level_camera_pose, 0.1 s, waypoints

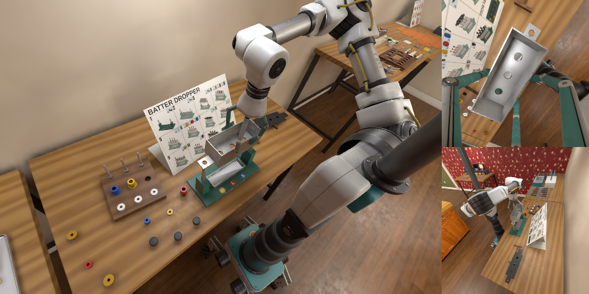R 135 509 435, 0 100 0, 63 0 -77, 81, tips 0 -68 199, 32 20 199, -29 20 199. Base. Camera 1627, 11 78 62, 99 -13 0
R534627359500600500563500423081t500500500i500500500m500500500 B500500500

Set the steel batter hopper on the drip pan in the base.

R534631358500600500563499422066t500518500i499491499m504485498
